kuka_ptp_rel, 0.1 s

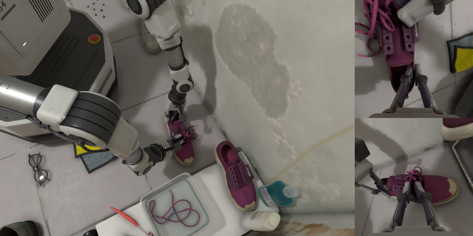R joints 92 -2 84 117 -52 33, 608 -79 91, 41 72 -57, 66 -66 -36, 15. L joints 96 -20 75 51 -30 -86, 538 7 62, -11 -34 -93, -84 -47 27, 4. Torso joints 30. Camera 648 -360 947, -8 40 -91, 95 32 5

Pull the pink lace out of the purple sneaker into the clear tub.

R: PTP_REL {A1 -0.09, A2 -0.07, A3 -0.38, A4 -0.13, A5 0.14, A6 0.32}
R: GRIP(15.3)
L: GRIP(0.4)
